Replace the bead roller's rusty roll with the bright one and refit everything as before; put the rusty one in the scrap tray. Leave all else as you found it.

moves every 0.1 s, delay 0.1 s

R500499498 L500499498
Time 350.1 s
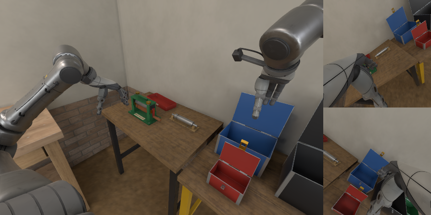C530 R576555350500600500568500573104t509490633i525612635m507613635r489613631e607510258 L449574381500600500432500427104t509510633i525388635m506387635r489387631e377577319 E543529

E510503
E535512
E568524
E598534
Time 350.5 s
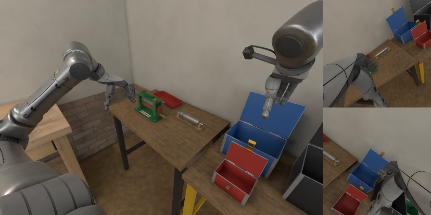C531 R585555343500600500574500567104t509490633i525612635m507613635r489613631e609510249 L461573384500600500426500432104t509510633i525388635m506387635r489387631e385576329 E547531

E615539
E612538
E592531
E557520
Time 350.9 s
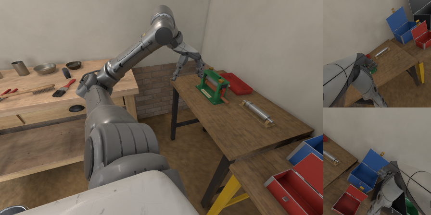C540 R628551293500600500596500527104t509490633i525612635m507613635r489613631e607506199 L535570386500600500404500473104t509510633i525388635m506387635r489387631e442573371 E574540

hold
hold
hold
hold
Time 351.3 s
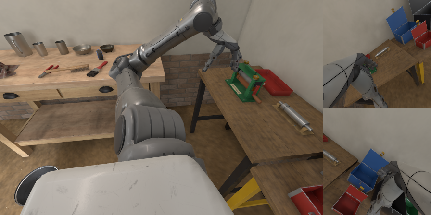C543 R636550275500600500599500513104t509490633i525612635m507613635r489613631e601505184 L557569380500600500401500487104t509510633i525388635m506387635r489387631e463572378 E582543

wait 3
B500503500
B501508500
B502513500
B503518500
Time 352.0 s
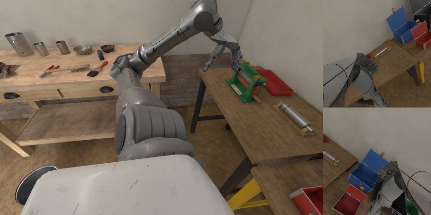C543 R636550275500600500599500513104t509490633i525612635m507613635r489613631e601505185 L558568380500600500401500487104t509510633i525388635m506387635r489387631e463572379 E582543

B503524501
B504530501
B504534500
B505538500
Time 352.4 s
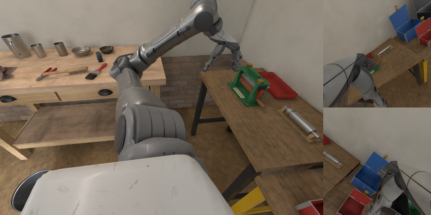C543 R636550275500600500599500513104t509490633i525612635m507613635r489613631e601505185 L557569380500600500401500487104t509510633i525388635m506387635r489387631e463572378 E582543

B505543501
B506547501
L499499500 B507550501
B507553501
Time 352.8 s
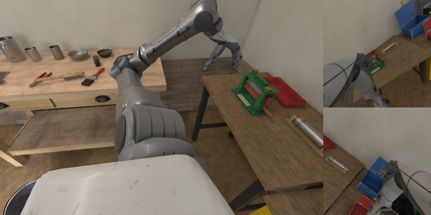C543 R636550275500600500599500513104t509490633i525612635m507613635r489613631e601505185 L558569380500600500401500487104t509510633i525388635m506387635r489387631e463572378 E582543

B507557501
B508559501
B508561501
B508563501
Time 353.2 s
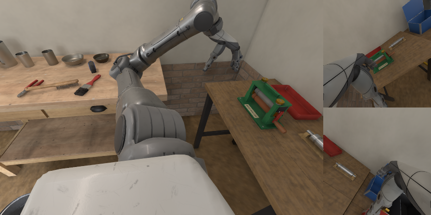C543 R636550275500600500599500513104t509490633i525612635m507613635r489613631e601505184 L558569380500600500401500487104t509510633i525388635m506387635r489387631e463572378 E582543

B508564501
B508564501
B508564501
B509564501
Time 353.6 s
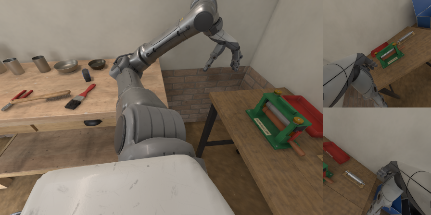C543 R636550275500600500599500513104t509490633i525612635m507613635r489613631e601505184 L558569380500600500401500487104t509510633i525388635m506387635r489387631e463572378 E582543

B509563501
B508562501
B507560501
B508558501
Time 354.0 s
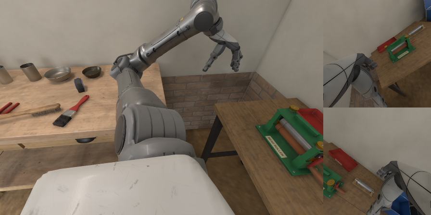C543 R636551275500600500599500513104t509490633i525612635m507613635r489613631e601505184 L558569380500600500401500487104t509510633i525388635m506387635r489387631e463572378 E582543

B508555501
B507552500
B506549500
B505545501
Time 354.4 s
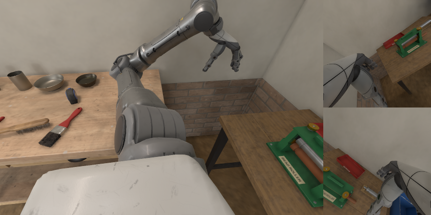C543 R636550274500600500599500513104t509490633i525612635m507613635r489613631e601505183 L558569380500600500401500487104t509510633i525388635m506387635r489387631e463571377 E582543

B505541501
B505536501
B504531500
B503526500
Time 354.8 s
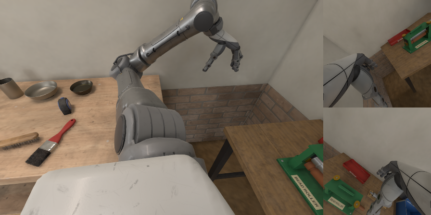C543 R636550274500600500599500513104t509490633i525612635m507613635r489613631e602505183 L558569379500600500401500487104t509510633i525388635m506387635r489387631e463571377 E582543

B503522500
B502516501
B501511500
hold
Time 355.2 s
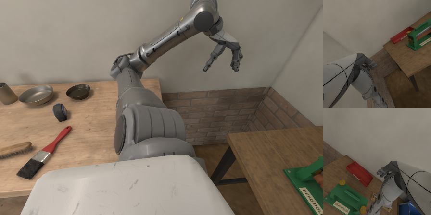C543 R636550274500600500599500513104t509490633i525612635m507613635r489613631e601505183 L558569379500600500401500487104t509510633i525388635m506387635r489387631e463571377 E582543

hold
hold
hold
hold
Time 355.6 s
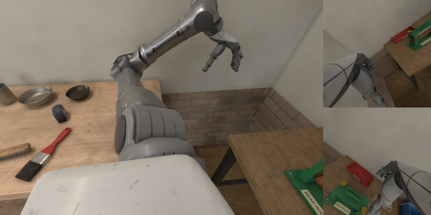C543 R636550274500600500599500513104t509490633i525612635m507613635r489613631e601505184 L558568380500600500401500487104t509510633i525388635m506387635r489387631e463571378 E582543

hold
R499499499 E491501
E468502
E437504
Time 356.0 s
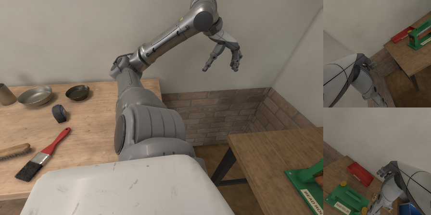C543 R636550276500600500599500514104t509490633i525612635m507613635r489613631e602505184 L556569380500600500401500486104t509510633i525388635m506387635r489387631e462572377 E582543

E404506
E377507
E358508
E350509
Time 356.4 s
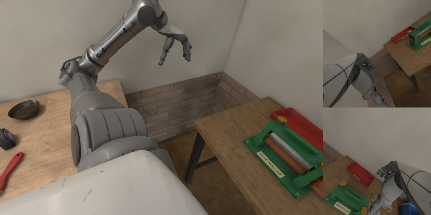C544 R612550320500600500588500547104t509490633i525612635m507613635r489613631e611505223 L501568391500600500412500453104t509510633i525388635m506387635r489387631e413571356 E562544

E352509
E365508
E389507
E421505
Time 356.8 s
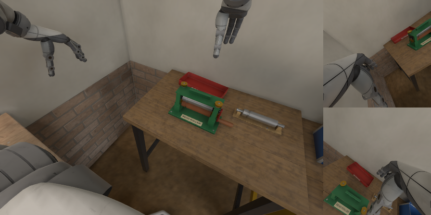C547 R536549370500600500543500590104t509490633i525612635m507613635r489613631e593504291 L405567361500600500457500410104t509510633i525388635m506387635r489387631e355570281 E525546

E455503
hold
hold
hold
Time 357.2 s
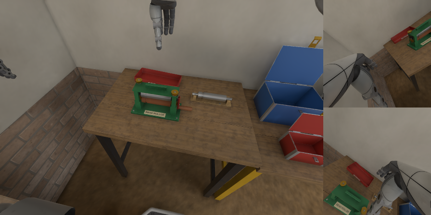C548 R497549375500600500517500598104t509490633i525612635m507613635r489613631e573504315 L373567332500600500483500401104t509510633i525388635m506387635r489387631e347570241 E510547

hold
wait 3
Rr500496501
Rr499475498
Ri501500500r499439478
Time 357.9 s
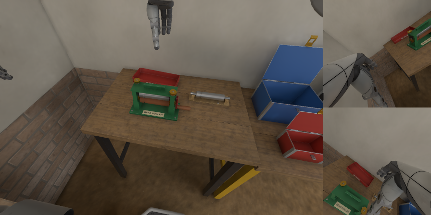C548 R496549375500600500517500599104t509490633i525612635m507613635r489610632e573504315 L372567331500600500484500401104t509510633i525388635m506387635r489387631e347570240 E509547

Rr500437450
Rr502462445
Rr502490464
Rr501501488
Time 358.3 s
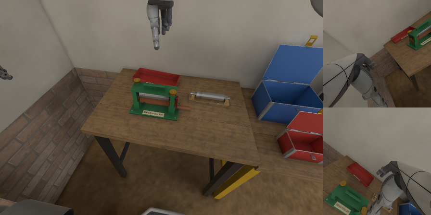C548 R496549375500600500517500599104t509490633i526612635m507613635r489543579e573504315 L372567331500600500484500401104t509510633i525388635m506387635r489387631e347570240 E509547

Rr500500496
Rr500500498
R500500498500500501500
R498500496499501503500
R494501494499503506500e500501500
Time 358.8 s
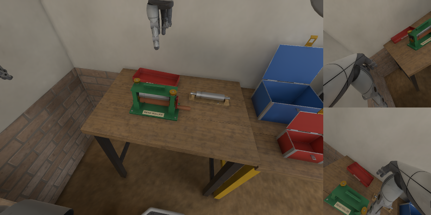C548 R496549375500600500517500599104t509490633i526612635m507613635r489543572e573504315 L372567331500600500484500401104t509510633i525388635m506387635r489387631e347570240 E509547

R491503492498504510500e501500500
R489504490497505513500e503501500
R486504487496507515500e504502500
R483504484494508518500e504502500
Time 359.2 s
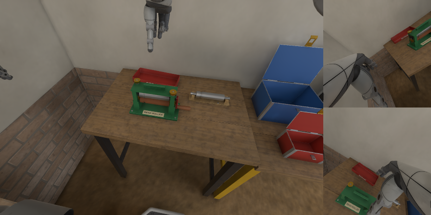C548 R491550372486599497522506597104t509490633i526612635m507613635r489543572e574504315 L372567331500600500484500401104t509510633i525388635m506387635r489387631e347570240 E509547

R481504482492510521500e506502500
R480503480490512523500e507503500
R479501478487515525500e507503500
R478499476483518527500e508504500
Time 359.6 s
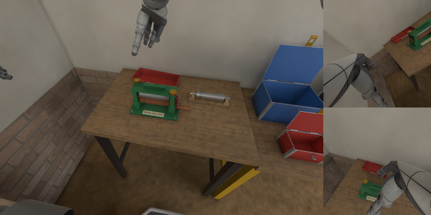C548 R481552365457590491532524592104t509490633i526612635m507613635r489543572e577504315 L372567331500600500484500401104t509510633i525388635m506387635r489387631e347570240 E509547

R479497474480520528500e509504500
R481495474477522528500e511504499
R482493475473525528500e511504499
R484491476469528529500e512505499
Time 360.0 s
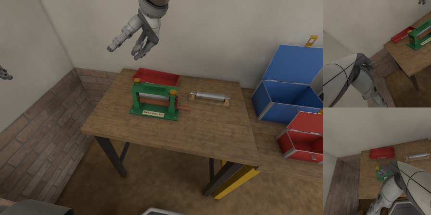C548 R470550354422561488539563568104t509490633i526612635m507613635r489543572e582505314 L372567331500600500484500401104t509510633i525388635m506387635r489387631e347570240 E509547

R488489479465530528500e514505498
R492489481461532527500e513506498
R494487484457533527500e513507498
R495485488453534527500e513506498
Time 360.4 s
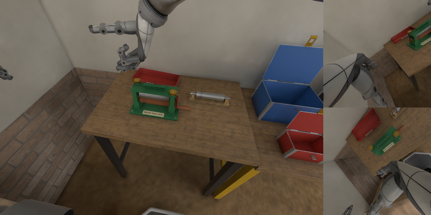C548 R463545346403522509523597510104t509490633i526612635m507613635r489543572e587506312 L372567331500600500484500401104t509510633i525388635m506387635r489387631e347570240 E509547

R494480494448536528500e511506499
R492473501444538532500e509507500
R492466512441540536500e506508501
R497464523440541537500
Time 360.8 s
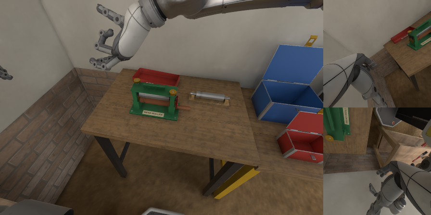C548 R460535346415505553467574441104t509490633i526612635m506613635r489543572e592506311 L372567331500600500484500401104t509510633i525388635m506387635r489387631e347570240 E509547

R504471532440541537500
R512483537441541536500
R520497538443542535500
R527510537446543533500
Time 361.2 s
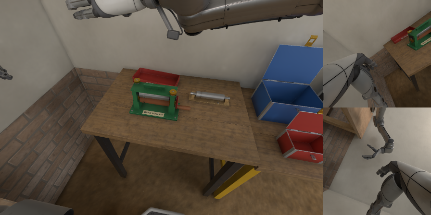C548 R462525360451534581413482455104t509490633i526612635m506613635r489543572e593507311 L372567331500600500484500401104t509510633i525388635m506387635r489387631e347570240 E509547

R533522533449543530500e500507503
R537532526452544527500e499503502
R541539518456545524500e499503502
R544544510461545519500e498503502
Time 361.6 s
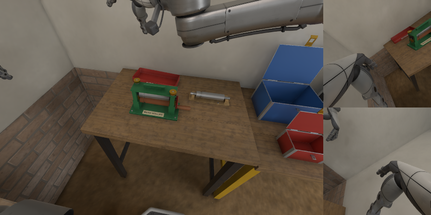C548 R476535374473576559432442544104t509490633i526612635m506613635r489543572e594509311 L372567331500600500484500401104t509510633i525388635m506387635r489387631e347570240 E509547

R546546502466545515500e497501502
R546544493471544511500e497500502
R545541487475541506500e496500502
R544538482479539502500e495500502
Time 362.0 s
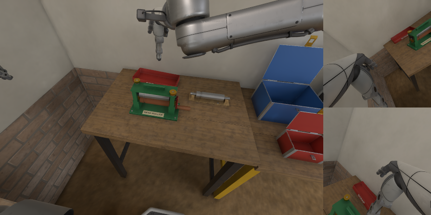C548 R493554375479593531486466593104t509490633i526612635m506613635r489543572e595511312 L372567331500600500484500401104t509510633i525388635m506387635r489387631e347570240 E509547

R542532478482536499500
R539526476485532497500
R536521476488527495500
R532516477491523494500
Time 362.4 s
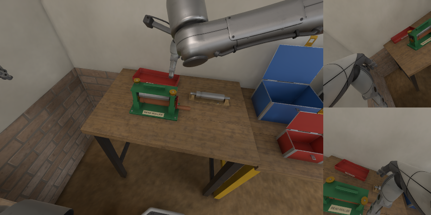C548 R514571366487599510545497589104t509490633i526612635m506613635r489543572e595511312 L372567331500600500484500401104t509510633i525388635m506387635r489387631e347570240 E509547

R527511480493520494500
R521508483495516494500e496502503
R516505486496511495500e496504503
R511503490497507496500
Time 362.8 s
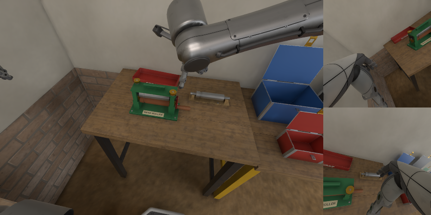C548 R526577357496600503570501571104t509490633i526612635m506613635r489543572e594511312 L372567331500600500484500401104t509510633i525388635m506387635r489387631e347570240 E509547

R507501494498504497500
hold
hold
hold
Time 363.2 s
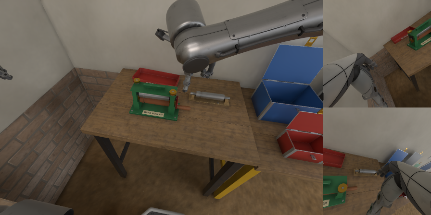C548 R529578354500600500575500566104t509490633i526612635m506613635r489543572e594510312 L372567331500600500484500401104t509510633i525388635m506387635r489387631e347570240 E509547

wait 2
R502499498
hold
R501499498
hold
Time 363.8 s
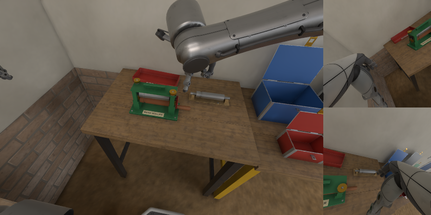C548 R529578354500600500575500566104t509490633i526612635m506613635r489543572e594510312 L372567331500600500484500401104t509510633i525388635m506387635r489387631e347570240 E509547

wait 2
Le501507506
Le503514513
R501499499 Le504517516
R496499503t501505501i500496501m500496500e493495501 L507499502500503500500t500497501i500503501m500503500r500504500
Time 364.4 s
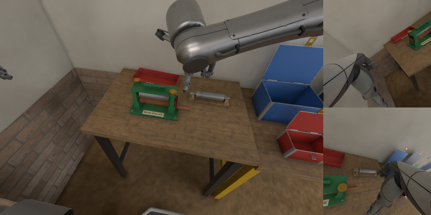C548 R529578354500600500575500566104t509490633i526612635m506613635r489543572e594510312 L372567331500600500484500401104t509510633i525388635m506387635r489387631e347573242 E509547

R487500510t501509501i500493501m500493500e480490503 L518499509500508500500t501493501i500507501m500507500r500507500e498491509
R476503517t502511500i500490500m500490500e470495509 L529499516500514500500t502490500i500510500m500510500r500510500
R468508524t502510500i500490500m500490500e463506515 L538499522500519500500t502490500i500510500m500511500r500510500
R468518525t502509500i500491499m500489500 L544500526500521500500t501491499i500509499m500511500r500510500
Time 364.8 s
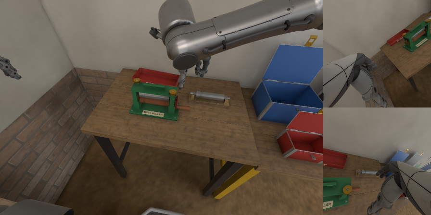C548 R523578359500600499575500566090t510499634i526604636m506606635r489543572e586508314 L379567335500600500472500404092t510503634i525396636m506394635r489394631e347572248 E509547

R475529520t502510500i500491500m500489500 L546500526501522500500t501491500i500509500m500511500r500510500e501483533
R485532511t502511500i500490500m500489500 L547500525501523499500t502490500i500510500m500511500r500511500e503481535
R494527504t502511500i500489500m500489500 L548500525501523499500t502490500i500510500m500511500r500511500
R500518499t502510500i500489500m500489500 L547500525501522499500t502489500i500511500m500511500r500511500
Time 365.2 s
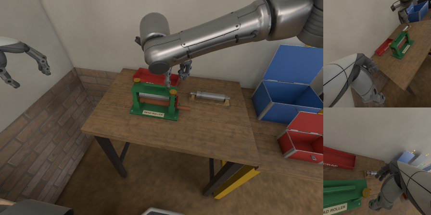C548 R512589367501600499575500566065t512511634i526592636m506592635r489543572e574516320 L398568346499600499443499418067t512491634i525407636m506408635r489407631e347562261 E509547

Rt500505500i500498500m500497500r500500499e499507502 L546501525501522499500t501491500i500505500m500505500r500505500e509469537
Rt502522495i499490498m500489497r500500497 L544502525501522498500t500497500i500505500m500504500r500504500e514484543
R500499499t500499500i500497500m500498500r500501500e499501500 L543503526501521498500t500498500r500502500e518506552
Rt499500500i500498500r500500501 L544504526502521498500t500492499i500507499m500504499
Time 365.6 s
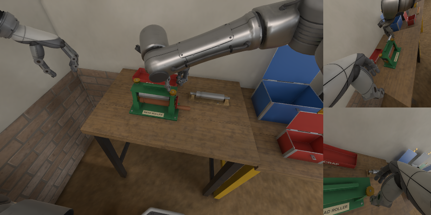C548 R512594368500600500575500566042t514524633i526583635m506582635r489543570e573519321 L417569358499600498419498441047t514480634i525417636m506418635r489417631e351549277 E509547

Rt498491502 L546505526501522499500t500499500i500501500m500501500
L547505526501523499500
L547506525501523499500
L546508524501522500500m500499500
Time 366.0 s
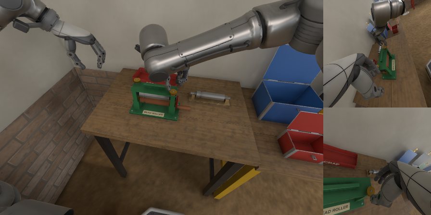C548 R512594367500600500575500566043t514522634i526580635m506581635r489543571e573518320 L437571369500600499404500471042t514478634i525420635m506420635r489418631e364558303 E509547

L544511524501521500500e544507545
L543514524501521500500e546507540
L541518523501522499500e548509536
L538525521501522499500
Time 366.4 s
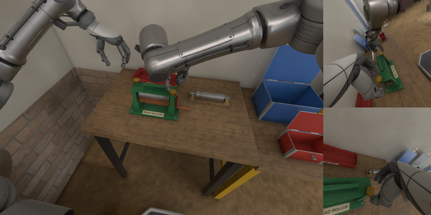C548 R512594367500600500575500566043t514521634i526580635m506581635r489543571e573518320 L455577381500600499400500504044t514479634i525420636m506419635r489418631e383562323 E509547

L531532517501521500500
L521533511501517500500
L510528504501510500500
L503519500
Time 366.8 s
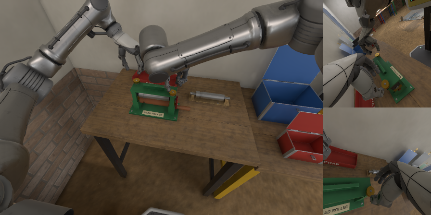C548 R511594367500600500575500566043t514521634i526580635m506581635r489543571e573518320 L469590388500600499406501534044t514479634i525420636m506419635r489418631e400567333 E509547

L500508498
L500500498501500500500
L501498499
hold
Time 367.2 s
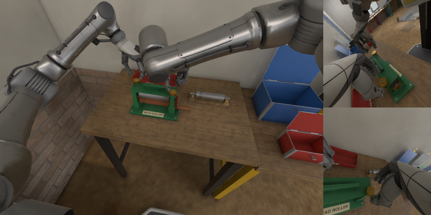C548 R511594367500600500575500566043t514521634i526580635m506581635r489543571e573518320 L469595389500600500407500537044t514479634i525420636m506419635r489418631e401570333 E509547

hold
hold
L501498497
hold
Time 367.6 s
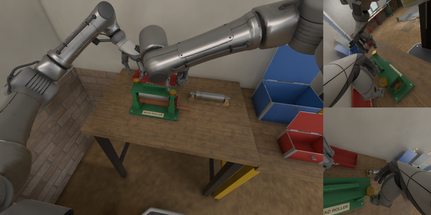C548 R512594367500600500575500566043t514521634i526580635m506581635r489543571e573518320 L469595389500600500407500537044t514479634i525420636m506419635r489418631e401570333 E509547

L501498498
hold
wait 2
Re504517504
Re508533507
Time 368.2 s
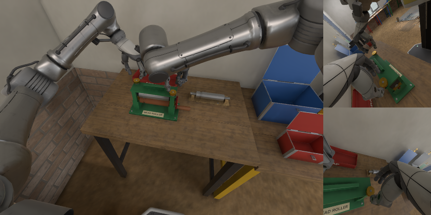C548 R511594367500600500575500566043t514521634i526580635m506581635r489543571e573519320 L469595389500600500407500537044t514479634i525420636m506419635r489418631e401570333 E509547

R501500499e509540507
Re506540506
Re505536504
hold
